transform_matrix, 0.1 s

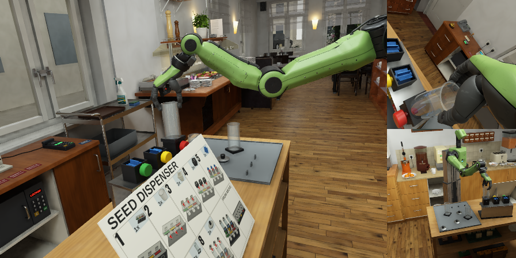R 727 -306 313, -4 -14 -99, 99 -13 -2, 51, tips 15 8 125, 23 75 126, 6 73 125, -10 43 56. Base. Camera 709 632 519, -6 -95 -30, -99 9 -8
matrix: 0.122 0.992 -0.042 0.727 0.982 -0.127 -0.142 -0.306 -0.146 -0.024 -0.989 0.313; gripper: 0.051; thumb: 0.015 0.008 0.125; index: 0.023 0.075 0.126; middle: 0.006 0.073 0.125; ring: -0.010 0.043 0.056
base: 0.000 0.000 0.000

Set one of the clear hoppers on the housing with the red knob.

matrix: 0.123 0.992 -0.034 0.726 0.982 -0.127 -0.139 -0.305 -0.142 -0.016 -0.990 0.311; gripper: 0.036; thumb: 0.017 0.039 0.120; index: 0.022 0.059 0.122; middle: 0.005 0.059 0.121
